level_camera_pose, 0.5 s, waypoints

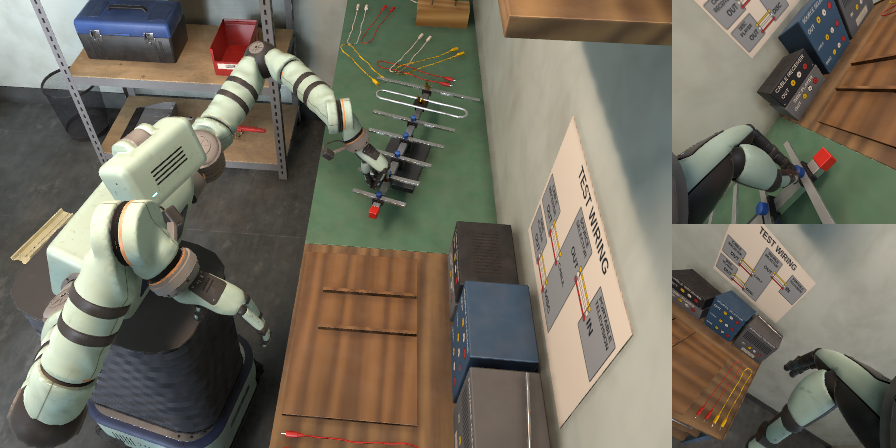R -146 680 404, 0 100 0, 95 0 -31, 81, tips 13 -10 103, 18 89 104, 3 90 105. L 89 993 982, 0 100 0, -94 0 35, 0, tips 12 -33 105, 14 -42 105, 5 -36 59. Base. Camera 1134, 0 76 65, 100 1 0
R463670351500600500595500469081t500500500i500500500m500500500 L522748495500600500406500535000t500500500i500500500m500500500 B500500500

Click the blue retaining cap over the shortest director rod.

L513730496500600500406500535033t500526499i498471501m500500503
